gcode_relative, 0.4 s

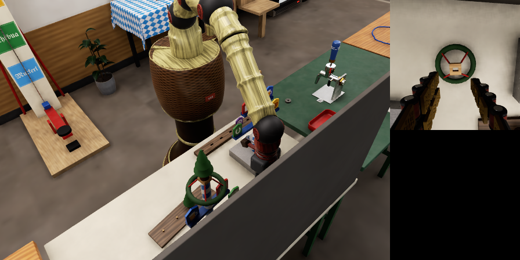R 767 -188 152, -1 0 -100, 18 -98 0, 48. Base. Camera 1168 -638 1012, -63 34 -69, 56 82 -10

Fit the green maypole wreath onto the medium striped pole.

G91 G1 X2.9 Y-0.6 Z-38.8 A0.0 B0.1 C0.5 S48.0
